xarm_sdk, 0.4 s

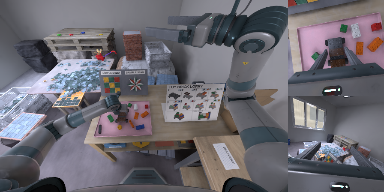R 552 -61 630, 64 76 -7, 77 -64 9, 128. L 559 179 53, 34 1 -94, 2 -100 -1, 73. Head 0 47. Camera 135 0 711, 68 0 -73, 0 -100 0
right.set_servo_cartesian([552.4, -60.7, 629.7, 130.2, -83.6, 100.0])
right.set_gripper_position(850)
left.set_servo_cartesian([558.6, 178.5, 53.5, -179.5, -20.0, 1.0])
left.set_gripper_position(483)
head.move(0.1, 47.1)

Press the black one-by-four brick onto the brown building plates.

right.set_servo_cartesian([552.5, -60.9, 629.6, 129.8, -83.6, 100.4])
left.set_servo_cartesian([545.5, 194.7, 88.5, -179.3, -19.0, -3.8])
